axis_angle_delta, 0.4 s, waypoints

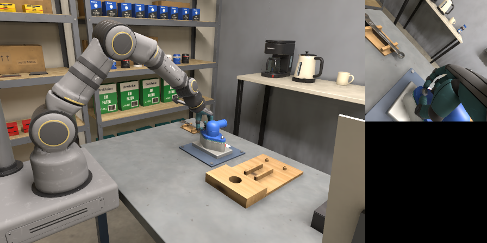R 594 31 891, -1 1 -100, 100 0 -1, 9, tips 13 24 90, 18 53 91, 6 37 63. Base. Camera -43 -661 1266, 57 75 -34, 80 -60 2

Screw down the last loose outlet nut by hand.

position: 0.0 0.0 0.0; gripper: 0.0; thumb: -0.6 0.6 0.0; index: 0.5 -0.8 0.0; middle: 0.0 0.0 -0.1
